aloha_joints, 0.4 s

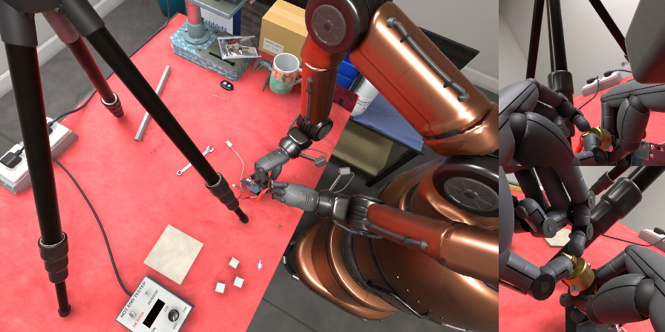R joints 106 47 0 126 -80 -69 25, 122 -476 814, 58 19 -79, 61 -74 28, 0, tips 12 45 100, 19 35 103, 4 29 97, -8 37 47. L joints -61 91 17 95 -4 -59 0, 116 -455 863, -14 -68 -72, -48 68 -55, 2, tips 16 -26 91, 16 -44 91, 5 -37 55, -8 -36 49. Torso joints 140. Camera 358 -435 1466, -38 -15 -91, -49 87 6
[-1.068, 1.592, 0.296, 1.652, -0.075, -1.028, 0.005, 0.02, 0.016, -0.026, 0.091, 0.016, -0.044, 0.091, 0.005, -0.037, 0.055, -0.008, -0.036, 0.049, 1.846, 0.824, 0.005, 2.196, -1.404, -1.202, 0.439, 0.00, 0.012, 0.045, 0.100, 0.019, 0.035, 0.103, 0.004, 0.029, 0.097, -0.008, 0.037, 0.047, 0.140]

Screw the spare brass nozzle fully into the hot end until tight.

[-1.116, 1.589, 0.054, 1.509, -0.746, -1.008, -0.044, 0.00, 0.015, -0.039, 0.085, 0.018, -0.036, 0.086, 0.005, -0.038, 0.053, -0.008, -0.036, 0.048, 1.850, 0.825, 0.002, 2.192, -1.415, -1.207, 0.447, 0.00, 0.018, 0.065, 0.087, 0.010, 0.017, 0.090, 0.004, 0.026, 0.095, -0.008, 0.036, 0.047, 0.140]
